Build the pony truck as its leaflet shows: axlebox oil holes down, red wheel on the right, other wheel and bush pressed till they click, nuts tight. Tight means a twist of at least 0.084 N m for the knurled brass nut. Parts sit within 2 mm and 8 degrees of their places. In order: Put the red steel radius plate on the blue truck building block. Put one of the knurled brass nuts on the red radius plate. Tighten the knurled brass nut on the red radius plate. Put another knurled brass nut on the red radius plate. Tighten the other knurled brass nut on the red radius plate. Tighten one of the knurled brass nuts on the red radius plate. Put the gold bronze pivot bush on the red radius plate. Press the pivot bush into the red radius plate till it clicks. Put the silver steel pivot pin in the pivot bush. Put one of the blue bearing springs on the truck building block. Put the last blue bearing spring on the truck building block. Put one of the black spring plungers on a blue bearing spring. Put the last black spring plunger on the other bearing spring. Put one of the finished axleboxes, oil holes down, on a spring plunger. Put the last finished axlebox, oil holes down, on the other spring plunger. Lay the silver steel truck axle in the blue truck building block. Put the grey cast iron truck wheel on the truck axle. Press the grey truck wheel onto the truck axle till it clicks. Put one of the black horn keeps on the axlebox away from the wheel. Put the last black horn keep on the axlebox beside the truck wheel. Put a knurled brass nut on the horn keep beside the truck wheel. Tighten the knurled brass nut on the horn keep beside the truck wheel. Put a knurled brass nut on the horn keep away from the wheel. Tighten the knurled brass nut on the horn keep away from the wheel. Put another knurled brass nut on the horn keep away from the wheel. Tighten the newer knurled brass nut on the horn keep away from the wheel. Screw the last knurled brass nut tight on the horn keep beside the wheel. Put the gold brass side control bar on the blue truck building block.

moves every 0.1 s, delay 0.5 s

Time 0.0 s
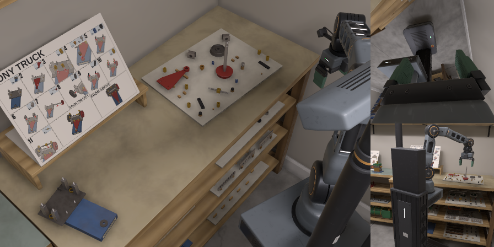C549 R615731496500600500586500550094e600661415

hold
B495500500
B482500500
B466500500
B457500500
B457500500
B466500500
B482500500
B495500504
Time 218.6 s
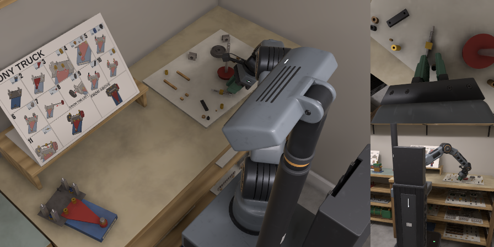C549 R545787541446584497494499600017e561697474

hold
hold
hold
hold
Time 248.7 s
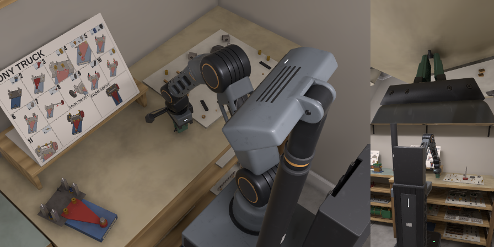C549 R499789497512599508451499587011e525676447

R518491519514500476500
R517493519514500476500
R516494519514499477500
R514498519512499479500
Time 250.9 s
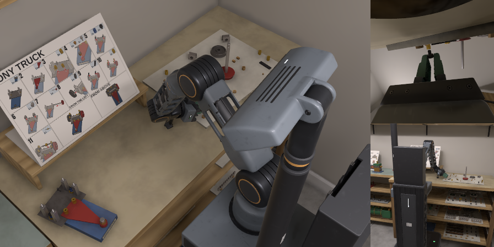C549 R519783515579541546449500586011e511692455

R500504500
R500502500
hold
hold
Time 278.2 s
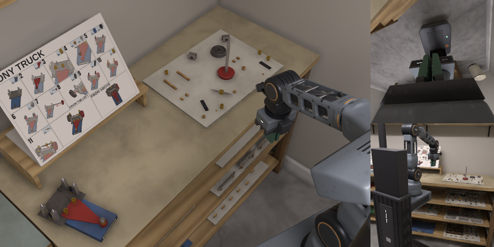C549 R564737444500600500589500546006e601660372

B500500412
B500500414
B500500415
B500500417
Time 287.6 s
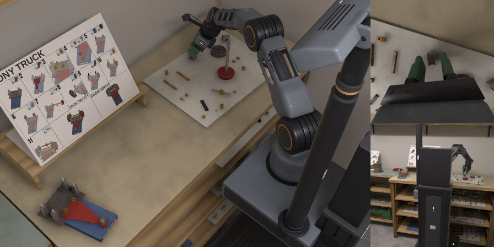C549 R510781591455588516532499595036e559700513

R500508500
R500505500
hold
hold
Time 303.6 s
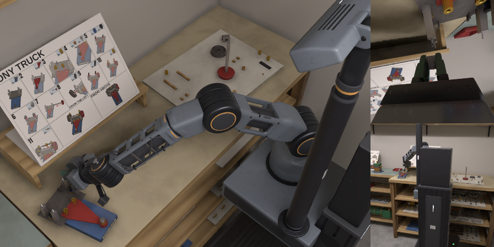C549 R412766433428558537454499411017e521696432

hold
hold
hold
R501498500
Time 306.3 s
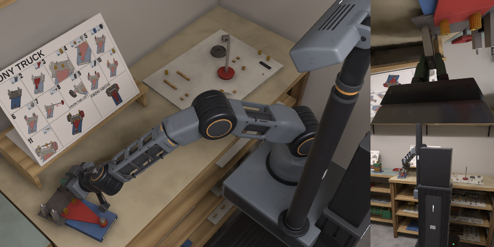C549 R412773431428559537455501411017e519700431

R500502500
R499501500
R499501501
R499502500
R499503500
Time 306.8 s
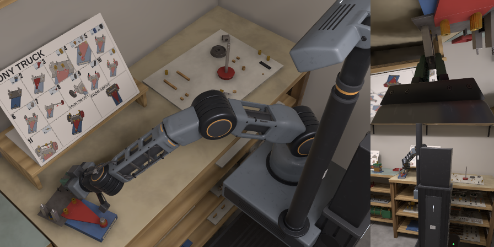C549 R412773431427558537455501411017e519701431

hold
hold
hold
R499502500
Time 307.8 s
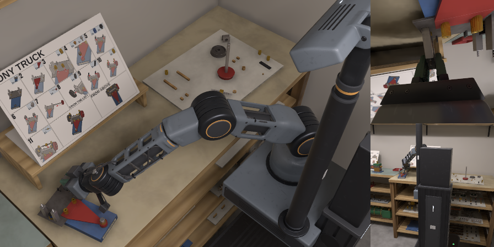C549 R412774431428559537455501410017e518701431

R499503500
hold
R499501500
hold
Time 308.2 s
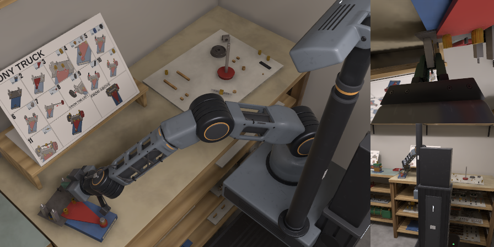C549 R412778431428559537455501410017e517703431

hold
R499501500500500500510
R499501500500500500509
hold
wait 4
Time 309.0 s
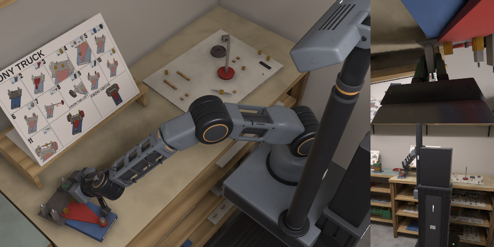C549 R412780431428559537455501411017e517705431

hold
R501496500
R501491500
R501482501
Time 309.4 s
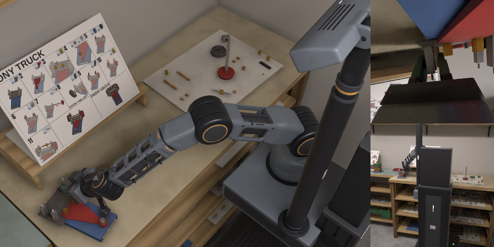C549 R411781431428559537455501411026e516705431

R502475503
R507472510499500500500
R513474519498501500510
R522480533497504499500
R530485544495506497500
R536490551493508496500
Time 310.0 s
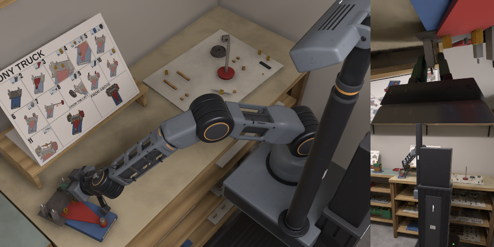C549 R412777431428559536455501410026e518702431

R538492554492510496500
R539495555492511495500
R539496556492512495500
R539496556492512496500
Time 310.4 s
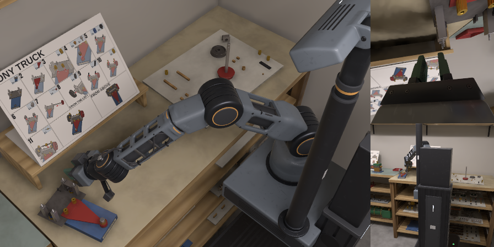C549 R417766439429560537453499412026e523692435

R539497556493512496500
R540497555493512496500
R540498555494513496500
R540498556494513496500
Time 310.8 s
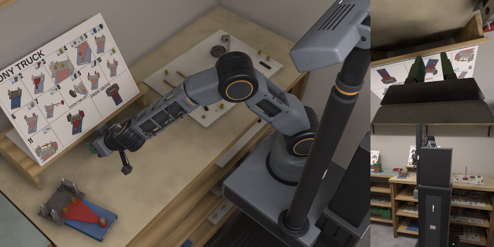C549 R433762461437568538442492419036e533679446

R539499556494513495500
R539499556495513496500
R540500555496513496500
R540500555496513496500
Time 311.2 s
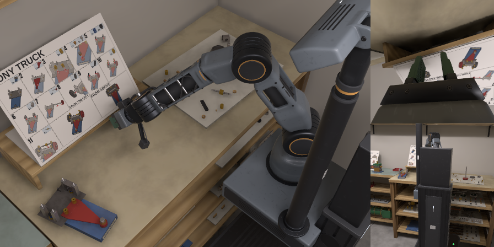C549 R449761484447575540429487431036e543672454

R540500556496514496500
R539501556497514496500
R539501555497514496500
R540502555497514496500
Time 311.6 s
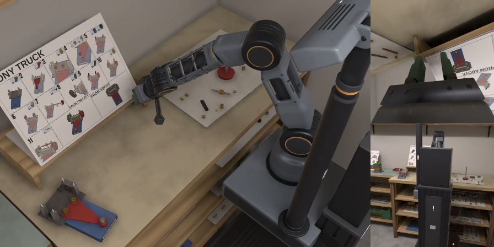C549 R466760507459581542417486446036e550669462

R540502555498514497500
R540503555499514497500
R540503555499514496500
R539505556500514496500
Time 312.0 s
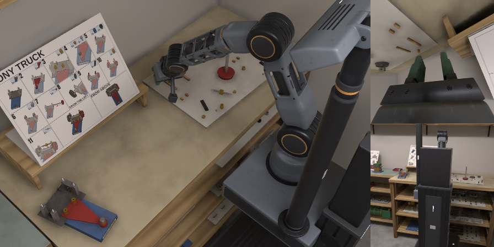C549 R481760527470585544408488462036e555669469

R539506555500514497500
R539507555501514497500
R540508555501514496500
R539511554502513496500
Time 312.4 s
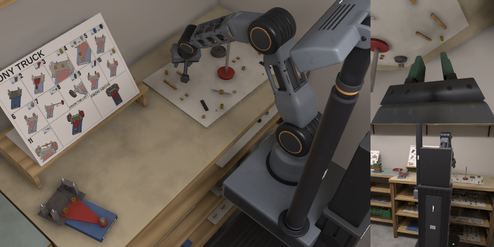C549 R500761553485588545402491484036e557671478

R538513553502512497500
R535517549502510498500
R531520544502507498500
R523522534
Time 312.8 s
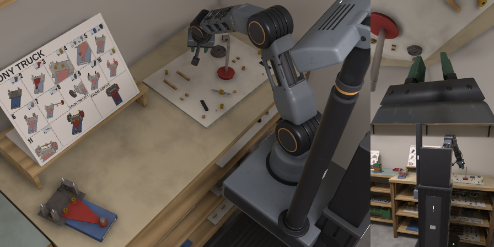C549 R517763576498589546400496504036e558677491

R516521524
R508516514
R504511507
R501506502
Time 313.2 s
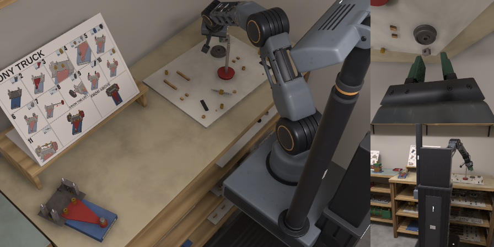C549 R533769598510588546402500521036e560689504

hold
hold
hold
hold
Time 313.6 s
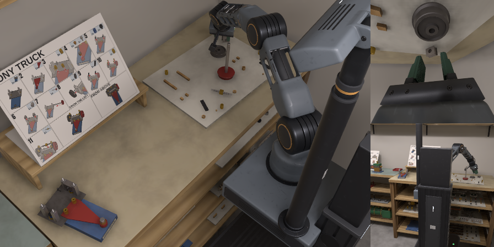C549 R541777608512588547403500524036e561698512

R500498501500503502500
R500497501501506504514
R500497501502510507500
R500496502502515509500
R501496503503519512500
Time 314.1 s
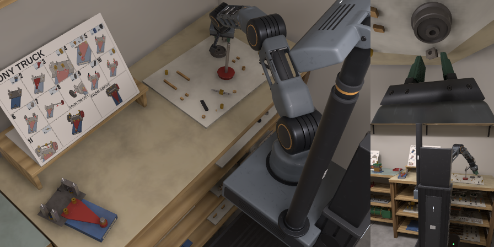C549 R541779609512587547403501524036e561699513

R502497503503521514500
R502497503503522515500
R502497504503523515500
R502497504503524516500
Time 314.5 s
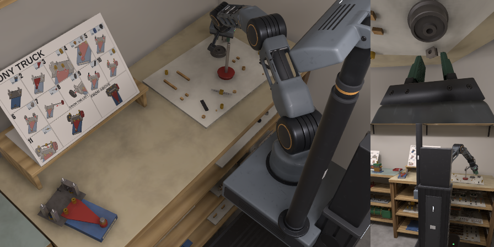C549 R541778609511587548405495532036e561699513

R502498504503524516500
R502498505503524516500
R502499505503525517500
R502499504502525517500
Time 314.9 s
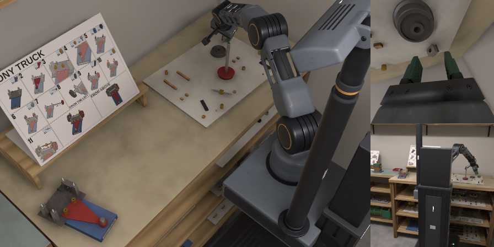C549 R542776610508587548421476557050e562698513

R502499504502524517500
R502499505502524517500
R502500505501524517500
R502500505501524517500
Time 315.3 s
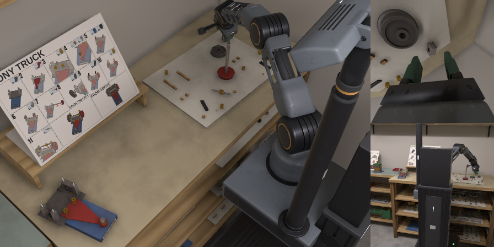C549 R543775612505586550454458578050e564698513

R502500504501524517500
R501500504501524517500
R501501505501524517500
R501502505500524517500
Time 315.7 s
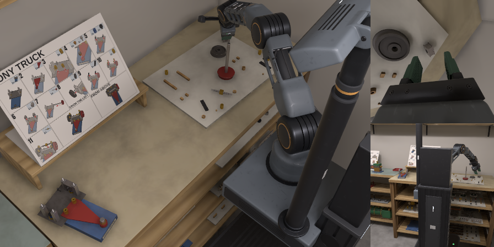C549 R544775614502586552496448586050e565698514

R502502505500523518500
R501501504500523518500
R501502504500524518500
R501502504500523518500
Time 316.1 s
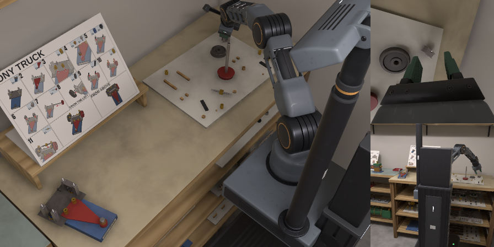C549 R544775616499585553538452579050e566699514

R501503504499523517500
R500504504499521516500
R499505504499519515500
R500504504499514511500
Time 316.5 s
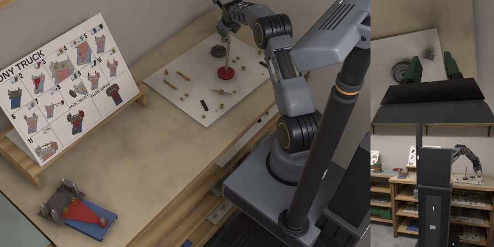C549 R545776618495584554573466559050e567700516

R500503503500508507500
R500503502500503503500
R500501501
hold
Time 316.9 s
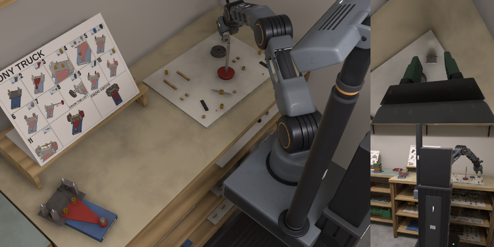C549 R545777620493583556595488530050e567702516

hold
hold
R500503500
R499506500
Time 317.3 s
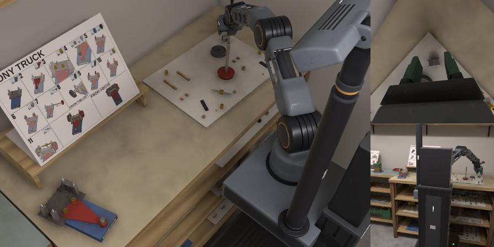C549 R545779621491582556599500517050e568704517

R499510500
R499512501
R500513501
R500511500
R500507500
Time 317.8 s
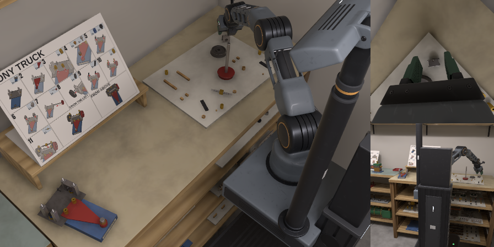C549 R545779621491582556599499517050e568704518

R500504500
R500502500
hold
R500500500500500500460
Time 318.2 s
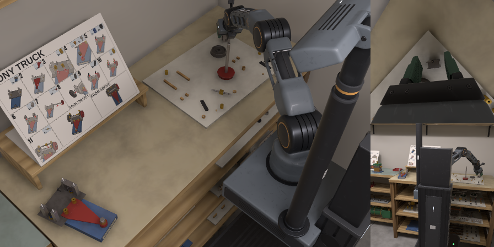C549 R545783621491582556599499517050e567707519

R500500500500500500460
R500500500500500500460
hold
R500500500500500500460
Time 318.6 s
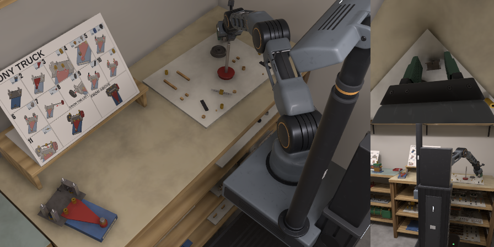C549 R545786622491582556599499517050e567708519

R500500500500500500466
hold
hold
hold
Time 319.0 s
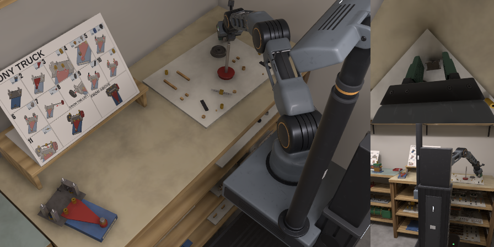C549 R545786622491582556599499517039e567708519

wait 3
R499497501
R497492502
R490481505
R482471505
R471464497
R464463484
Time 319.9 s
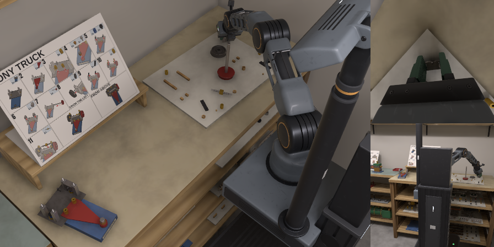C549 R545786622491582556599499517031e567708519

R461469467
R462478453
R465487444
R468492440
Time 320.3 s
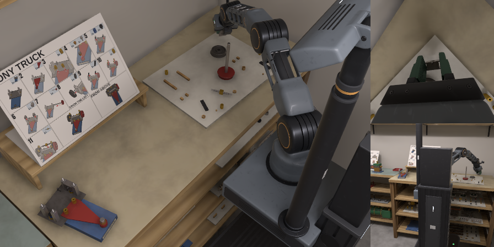C549 R540777623491582556599499517031e565707519

R471497438
R472499436499499499500
R474502435497497498500
R475504435496495498500
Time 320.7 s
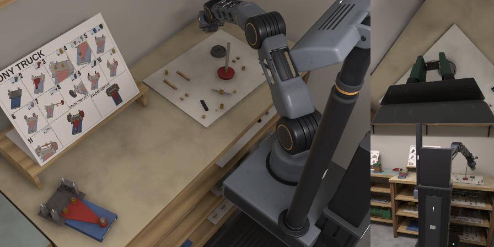C549 R523765608491582557599499517031e559695509

R476505435495492497500
R476506434495490496500
R477507433495489496500
R477508433496488498500
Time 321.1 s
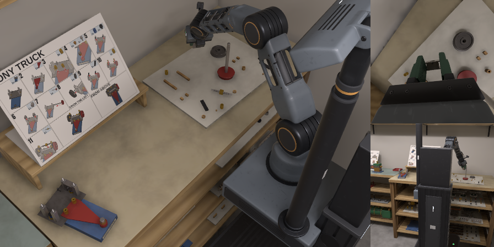C549 R511764582491582556598499518031e556681494

R477509433497488499500
R478509434498488501500
R478510434500488502500
R478510434501487503500
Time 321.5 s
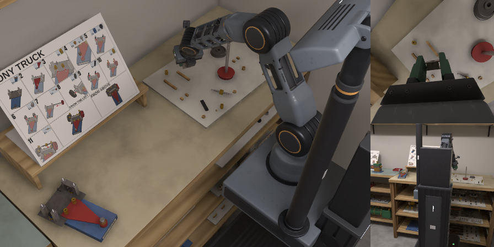C549 R500766555488586550595496530031e554674482

R479510435502488504500
R480511436502489505500
R480512436502491504500
R480512436502493503500
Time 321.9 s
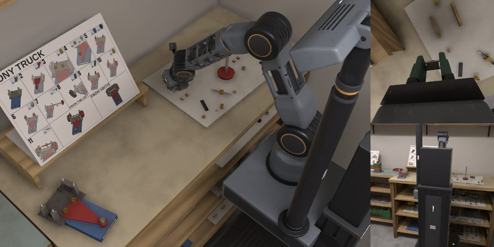C549 R491769527481587545589496546031e553670471

R481513435501496502500
R483514435500498501500
R483515437
R485515442500499500500
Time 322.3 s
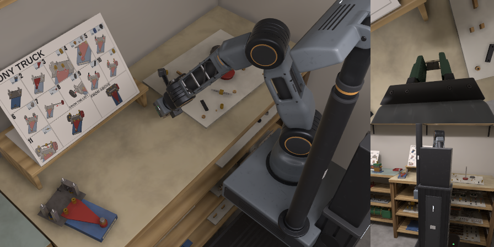C549 R482773500469584544580499559031e552668461

R488514451
R492512462
R495509476
R497507487
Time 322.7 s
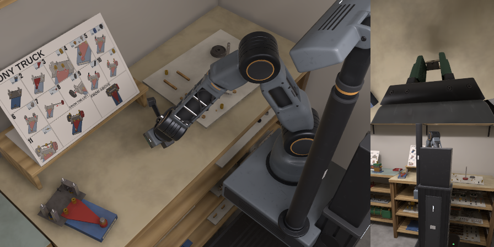C549 R474779473464583544577500563031e546671451

R499507494
R500508498
R500507500
R500505500
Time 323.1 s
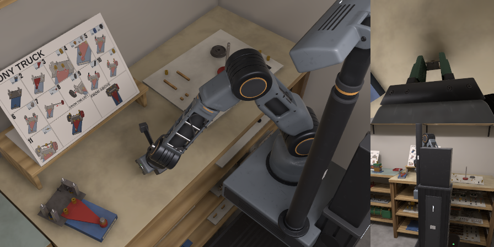C549 R469784454464582544577499564031e539676441

hold
hold
hold
R500500501500500500515
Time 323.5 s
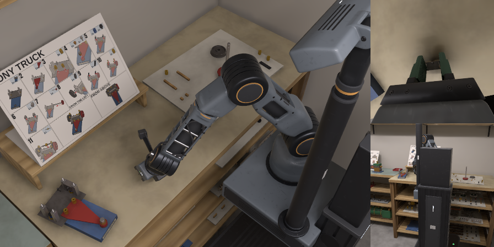C549 R469787451464583544577500564031e536678439

hold
hold
hold
hold
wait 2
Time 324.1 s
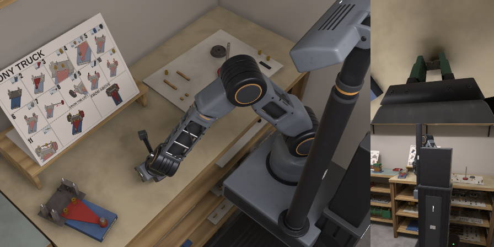C549 R469788451464583544577500564031e536678439

hold
R500496500
R500491500500501500500
R500485500498504500500
R500482500496508499490
R501484500494515499500
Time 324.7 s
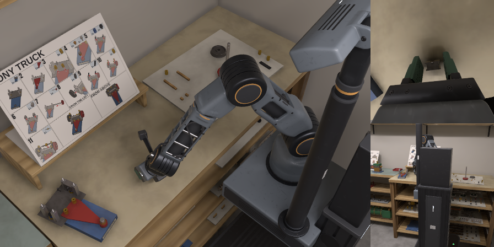C549 R469788451464583544577500564046e535678439

R502489500493522498500
R502494499493527497500
R501497499493529497500
R500498498495530497500
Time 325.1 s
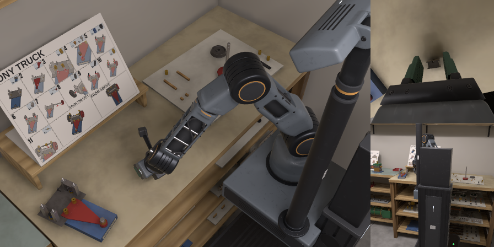C549 R469784451466583543579501561046e537677439

R500500498497530497500
R499502498499530497500
R500503498500530497500
R500503498502530496500
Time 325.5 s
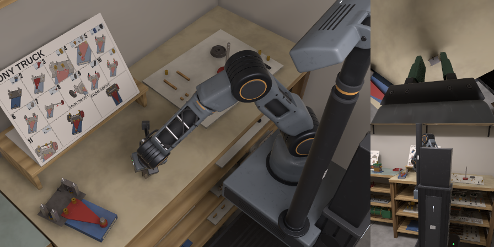C549 R469780451483588544595503531036e538676440

R500504499503530496500
R501504499505529496500
R501504499507528496500
R501504499508526496500
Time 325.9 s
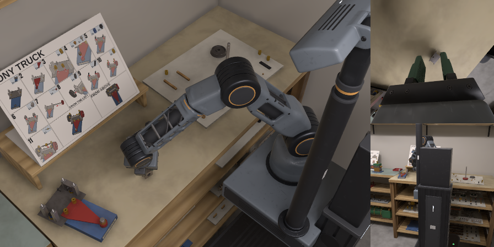C549 R469780450506590542599499487036e532681440

R501504499508523497500
R501504499507516498500
R501503500505509498500
R500502500502504499500
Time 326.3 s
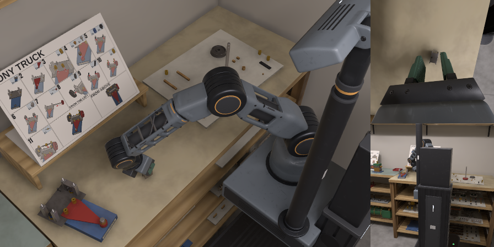C549 R469781450529587540584496447036e525689440

hold
hold
hold
hold
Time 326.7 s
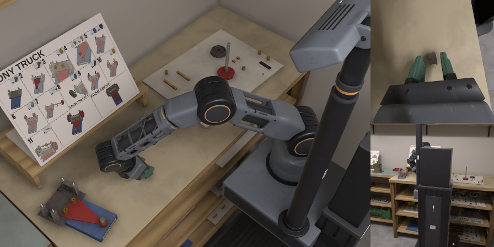C549 R470783449543582538566500425036e519697440

R501502500
R501506500
R501510500
R500512501
R500513501
R500511500
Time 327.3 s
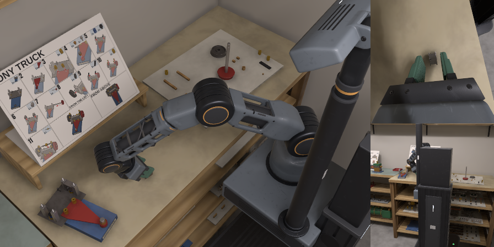C549 R470783449545581538564500423036e518698440

R500507500
R500504500
hold
R500501500
